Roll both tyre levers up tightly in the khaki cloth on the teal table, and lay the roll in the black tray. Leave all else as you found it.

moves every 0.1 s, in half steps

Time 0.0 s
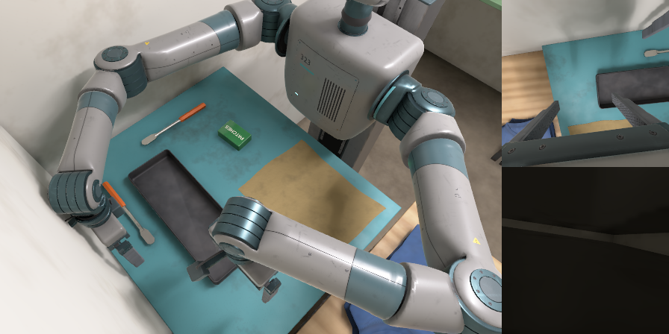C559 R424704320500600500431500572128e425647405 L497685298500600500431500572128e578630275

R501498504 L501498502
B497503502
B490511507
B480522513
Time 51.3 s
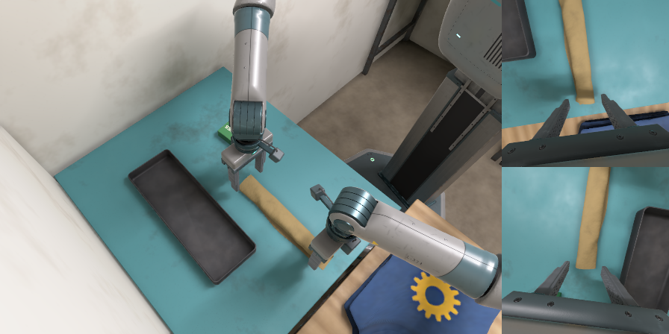C559 R499714369500600500426500432077e511610445 L547714316500600500574500567074e623636278

R506542493 L505544496500502500500
R503542497 L504542499
R504536499e507524485 L503534501
R501522502 L501520502
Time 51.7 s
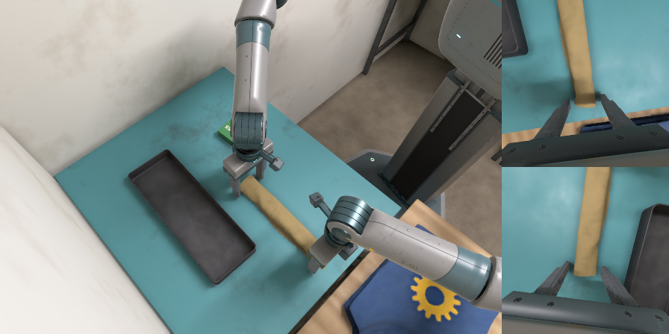C559 R499722368500600500426500433077e512615443 L547722315500600500575500566074e623640279

R501510502498500501462 L501510502500500500463
R503502501 L501502502
R504500501500500500460 L501500504500500500460
R504498501500500500490 L499498504
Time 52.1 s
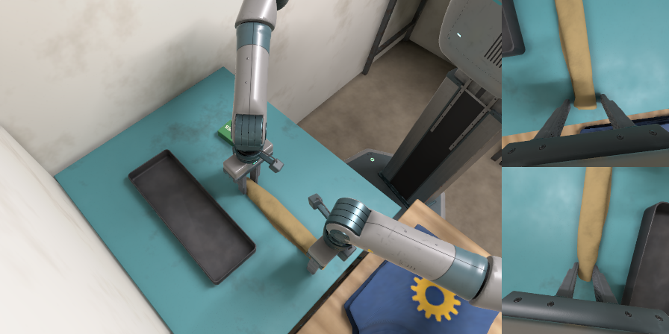C559 R499723368500600499426500433032e512615442 L547723316500600500575500567074e623641280

R504498499500500500490
R504496499500500500490 L499496503498500501460
R503496501500500500490 L501496502498500501490
R503496501500500500490 L501496502500500500495
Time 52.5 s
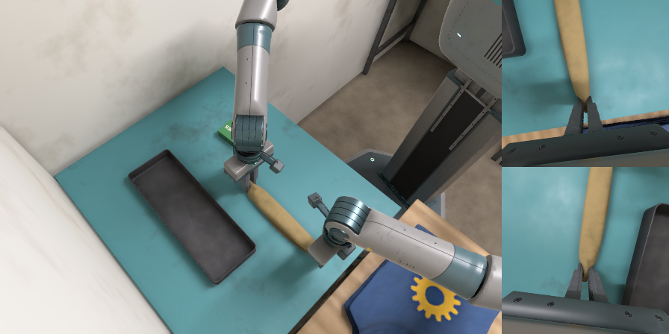C559 R499723367500600500426500433013e512615442 L547723316500600500575500566014e623640280

R501494502500500500494 L503494501500500500493
R503488501500500500494 L501488502500500500490
R501478502500500500495 L503478501500500500495
R501464502 L501464502500500500494
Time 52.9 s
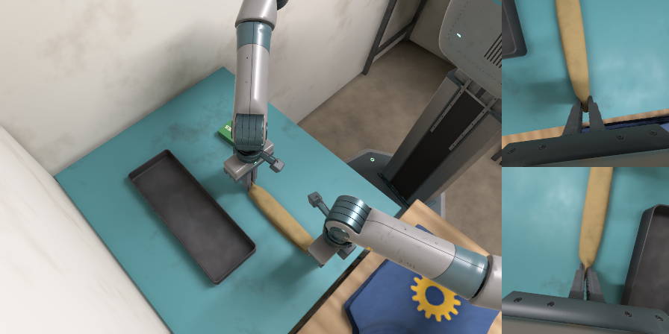C559 R500722367500600500426500433005e512614442 L547722316500600500575500566008e623640279

R501450502 L503450501
R501440502 L503440501
R503438503 L503438501
R503446501e499468503 L501446502
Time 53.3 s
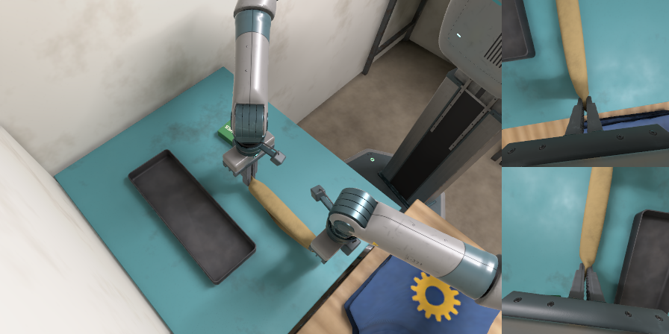C559 R499713367500600499426500433005e511609444 L547713316500600500575500566007e623636278

R501458502 L501460502
R501476502 L501474502
R501486502
hold
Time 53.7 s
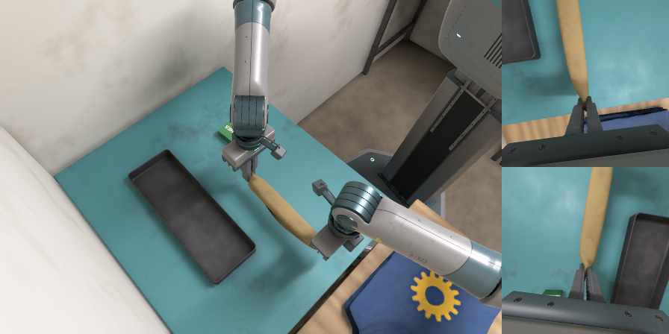C559 R499708367500600500426500433005e511605445 L547708316500600500575500566007e623633277

hold
hold
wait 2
R485492501 L485492501
R465486502 L465486502
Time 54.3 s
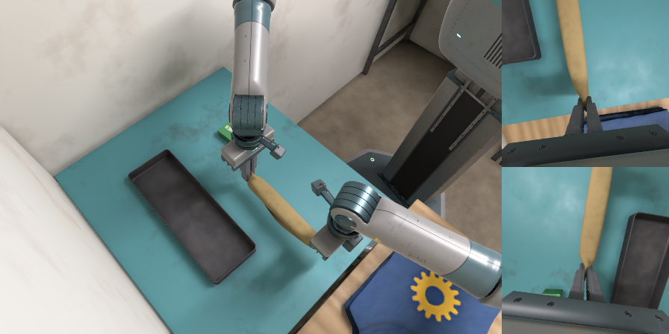C559 R498707367500600500426500433005e511605445 L545707316500600500575500566007e622633277

R437478504497500503500 L435478503499500503500e447484530
R417476505494500507500 L415476501494500507500e437480538
R403480503488500515500 L403478502487500516500
R400484500481500524500 L399484498479500523500
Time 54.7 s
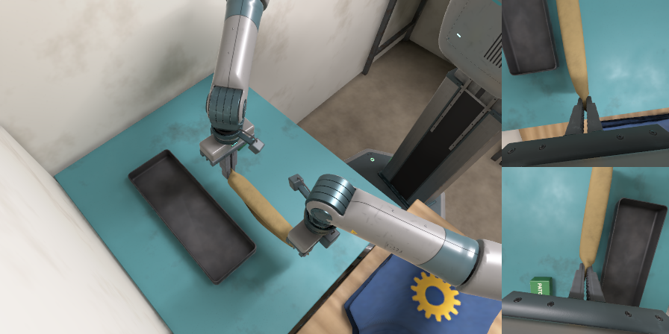C559 R484704367496600496426494433005e511605446 L531704316495600496575506566007e613630283

R401488498475500530500 L399488497475500530500
R401488496470500534500e490502542 L398488495472500534500
R401490496469500533500 L398490495470500534500
R401492496473500531500 L398492495473500531500
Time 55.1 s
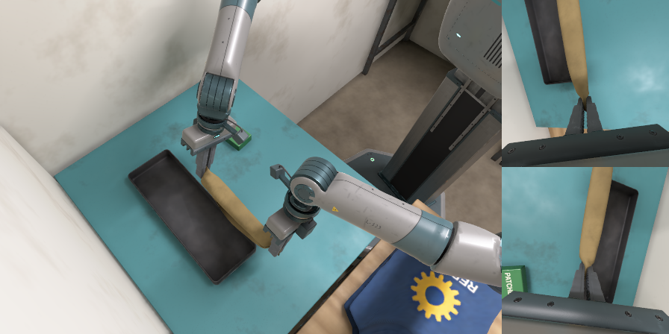C559 R466703366477595480429470436005e509605453 L513703315478595480571530563006e605630289

R402500500480500522500 L399498497479500525500
R400506500487500516500 L399504498487500516500
R401510502 L400510500e436500577
R403512503 L402512500
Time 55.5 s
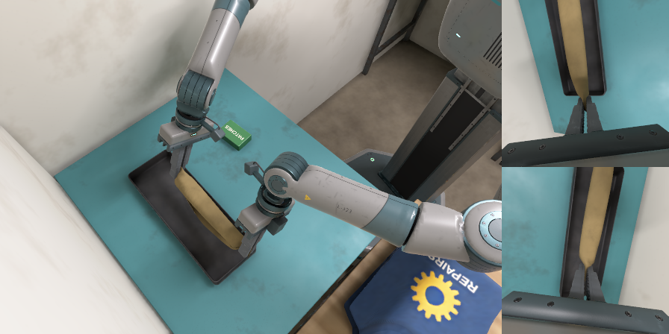C559 R448704366470592473432460438005e509611455 L495705315471592473569540561006e595631299

R414510504 L413510500
R429508503 L428508501
R451504501 L449504501
R471500502 L468502501
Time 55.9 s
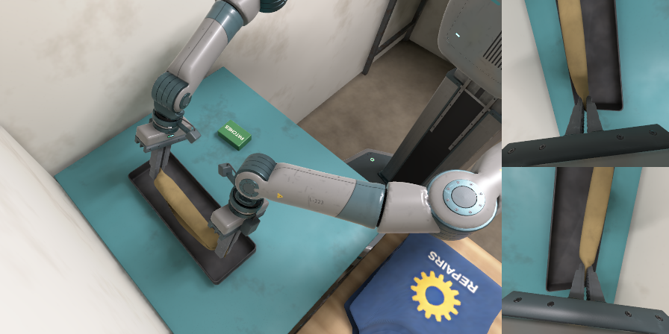C559 R436707367470591472432459439005e511618447 L483707315471592473569540561006e586630313

R488498502 L485500499
R496496501
hold
hold
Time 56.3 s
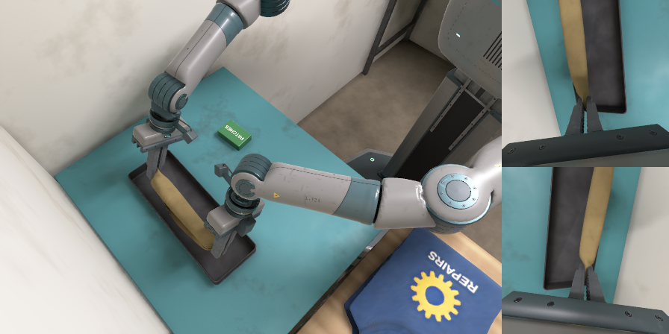C559 R434707367469591472433459439005e512620445 L481707315470591473568540561006e584631315

hold
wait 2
R507494502 L506496500
R509494501
R509492501
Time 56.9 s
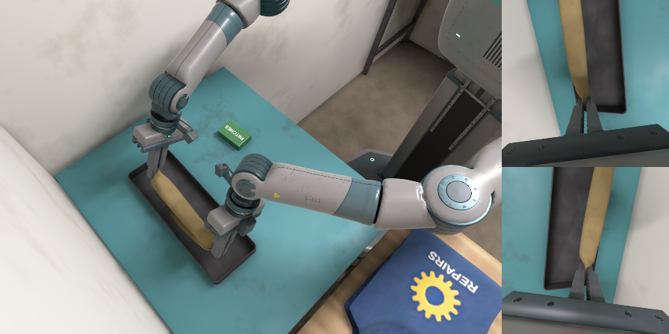C559 R435707367469591472433459439005e512619445 L481707315470591473568541561006e584631315

hold
hold
hold
R504506501 L504506501501500502500
R505518502 L505518502
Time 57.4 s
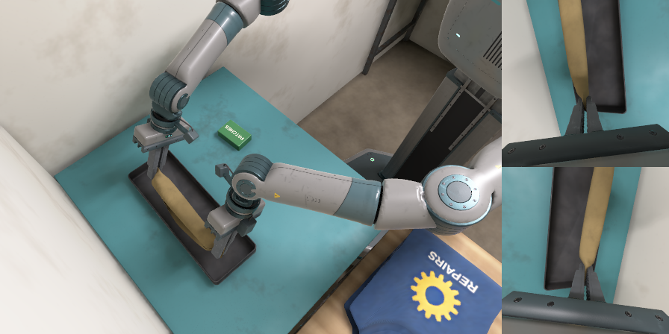C559 R435707367469591472433459439005e512619445 L481707315470591473568541561006e585631315

R508534504 L506534504
R508544505e511532477 L508544505
R514548510 L512546510
R518542515 L518544515
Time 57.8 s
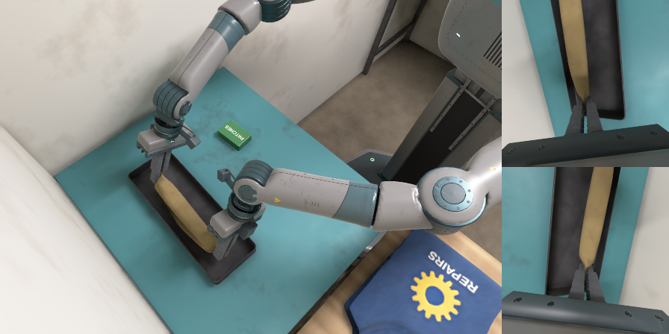C559 R436714367470591473432459439005e513623444 L482714316470591473568541561006e585635316

R523536517 L521536516
R521528516 L520528514
R515516512 L516516509
hold
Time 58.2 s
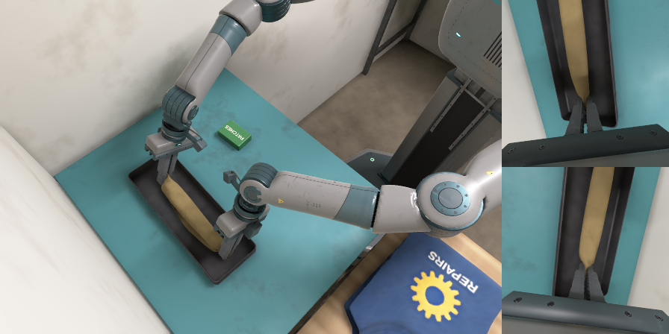C559 R438720370469591472433459439005e512625447 L485720318469591473568541561006e587639316

hold
L504498501
hold
hold
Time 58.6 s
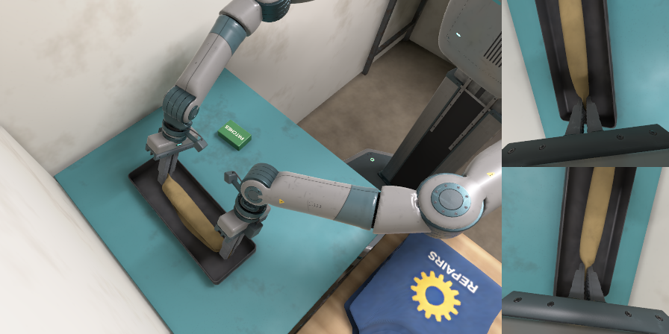C559 R438721370469591472433459439005e512626448 L485721318469591473568541561006e587639316

hold
R504492501 L503494501
R504490501500500500521 L503492501500500500520
R504486501 L504486501
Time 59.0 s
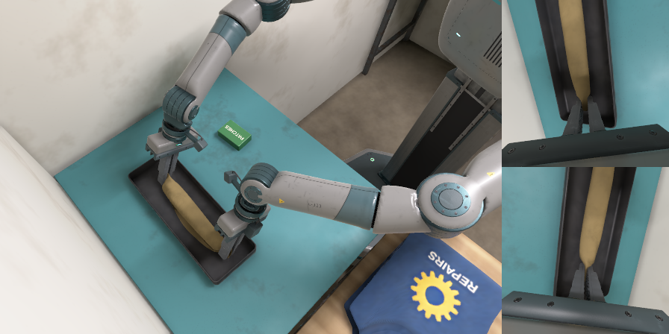C559 R438720370469591472433459439017e512625448 L485720318469591473568541561026e587639316

R507480502500500500527 L507482502500500500518
R511468507 L510470505
R517456511 L514458510
R521444516 L520446514e503472478
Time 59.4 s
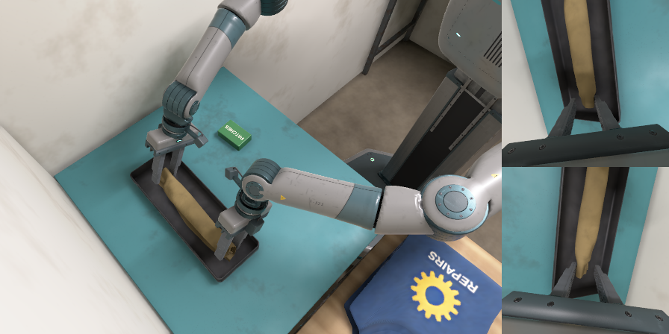C559 R439716371470591473432459439044e511622451 L486716319469591473568541561044e587637314

R526436518 L524438519
R533428526e486444543 L532430524
R540422534e489436557 L540424532
R549420542e490430565 L549420542
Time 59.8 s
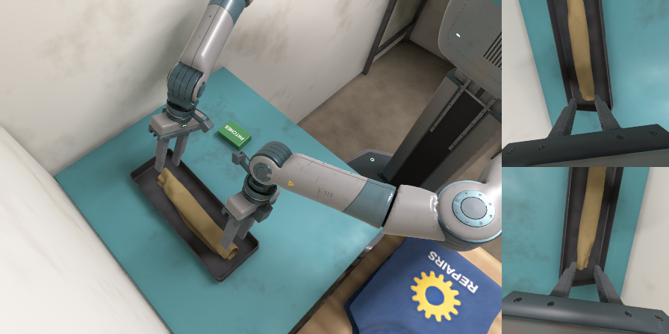C559 R444705375469591472433459439044e509611461 L490705323469591473568541561044e589631308

R556424548 L556424548
R562438552 L560438553
R563454556 L562454552
R558470549 L556470550
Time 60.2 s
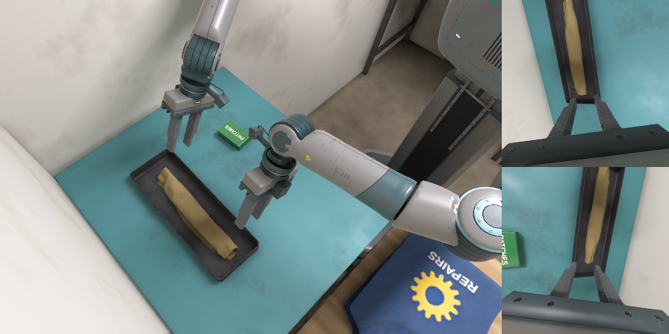C559 R453694384469591472433458439044e508601475 L500694332469591473568542561044e592627302

R549480542 L549480540
R536488529 L536488529
R526492518 L524492519e497494503
R516496509 L514496510
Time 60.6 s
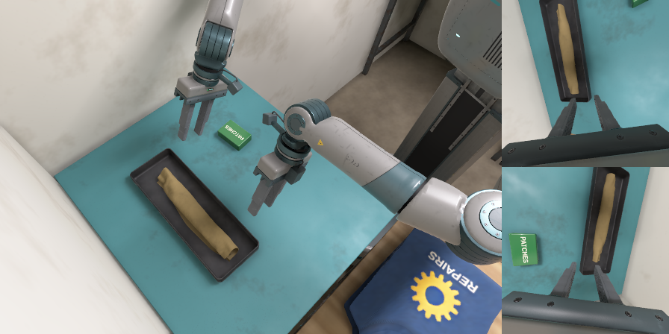C559 R460691390469591472433459439044e509598483 L506691338469591473568541561044e593626301

R508496504
hold
hold
hold
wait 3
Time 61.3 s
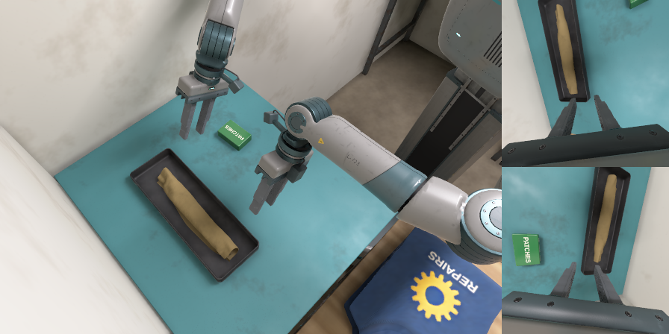C559 R461691390470591472432459439044e509598483 L507691338469591473568541561044e592625301

R501498497
hold
hold
hold
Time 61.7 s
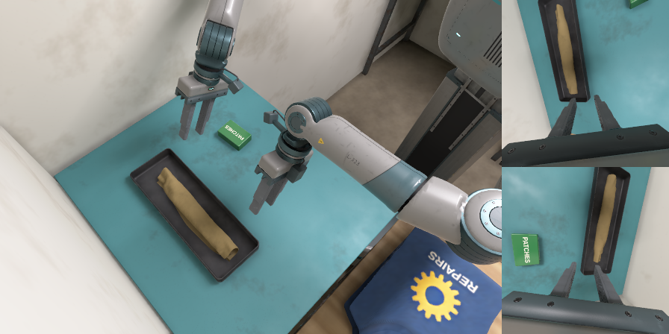C559 R460691390470591472432459439044e509598483 L507691338469591473568541561044e592625301

hold
hold
hold
hold
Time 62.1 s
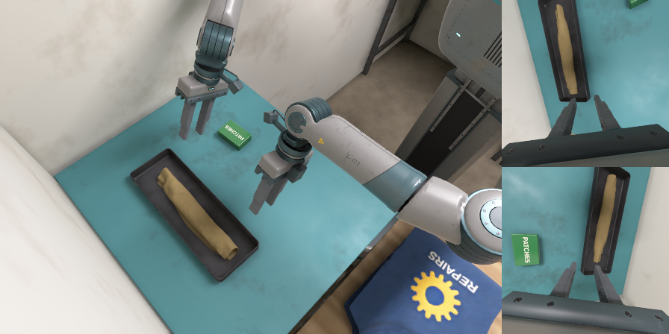C559 R460691390470591472432459439044e509598483 L507691338469591473568541561044e592625301

hold
hold
hold
hold
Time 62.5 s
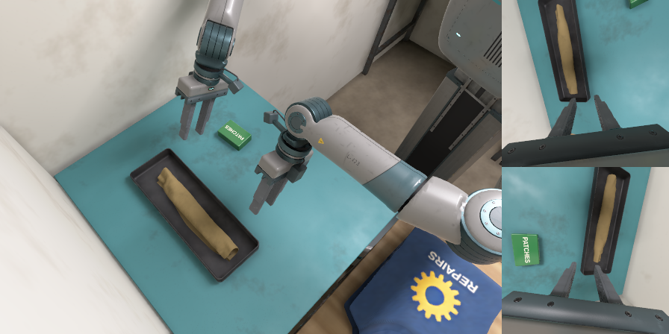C559 R460691390470591472432459439044e509598483 L507691338469591473568541561044e592625301

done
